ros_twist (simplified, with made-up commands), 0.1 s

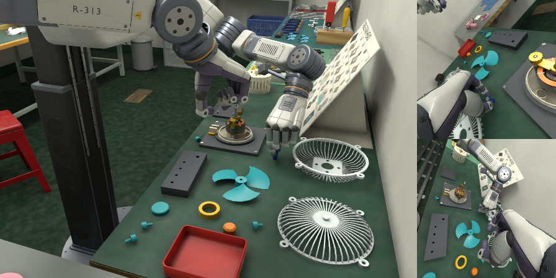R 459 -259 192, 0 0 -100, 50 86 0, 11, tips 18 28 107, 18 66 108, 6 43 74, -10 40 66, -21 39 60. L 552 -71 29, 1 0 -100, 26 97 0, 1, tips 15 -34 124, 16 -56 125, 7 -44 65, -9 -41 57, -21 -40 52. Base. Camera 628 -820 459, -28 83 -48, 95 32 0

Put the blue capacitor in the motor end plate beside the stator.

right_twist: {linear: {x: 0.000, y: 0.000, z: 0.000}, angular: {x: 0.00, y: 0.00, z: 0.00}}
right_gripper: {position: 0.011}
right_thumb: {thumb_x: 0.000, thumb_y: 0.000, thumb_z: 0.000}
right_index: {index_x: 0.000, index_y: 0.000, index_z: 0.000}
right_middle: {middle_x: 0.000, middle_y: 0.000, middle_z: 0.000}
right_ring: {ring_x: 0.000, ring_y: 0.000, ring_z: 0.000}
right_little: {little_x: 0.000, little_y: 0.000, little_z: 0.000}
left_twist: {linear: {x: 0.000, y: 0.000, z: 0.020}, angular: {x: 0.00, y: 0.00, z: 0.00}}
left_gripper: {position: 0.000}
left_thumb: {thumb_x: 0.000, thumb_y: 0.000, thumb_z: 0.000}
left_index: {index_x: 0.000, index_y: 0.000, index_z: 0.000}
left_middle: {middle_x: 0.001, middle_y: -0.011, middle_z: -0.014}
left_ring: {ring_x: -0.009, ring_y: -0.006, ring_z: -0.003}
left_little: {little_x: -0.004, little_y: -0.010, little_z: -0.007}
cmd_vel: {linear: {x: 0.000, y: 0.000}, angular: {z: 0.00}}
